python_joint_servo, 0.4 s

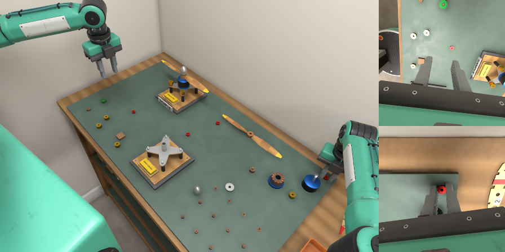R joints 74 37 -80 53 80 -82 16, 751 -397 24, 0 0 -100, 0 -100 0, 15. L joints 87 65 -79 109 91 -98 -56, 539 366 217, 0 0 -100, 99 -17 0, 35. Torso joints 680. Base. Camera 109 -305 769, 54 40 -74, 61 -79 1
right.servo_j([1.284, 0.646, -1.395, 0.920, 1.389, -1.432, 0.271])
right.gripper.move(0.015)
left.servo_j([1.515, 1.135, -1.373, 1.900, 1.593, -1.716, -0.976])
left.gripper.move(0.035)
torso.move(0.680)
base.move(0.000, 0.000, 0.000)

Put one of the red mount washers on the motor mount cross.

right.servo_j([1.299, 0.660, -1.390, 0.959, 1.388, -1.457, 0.295])
right.gripper.move(0.000)
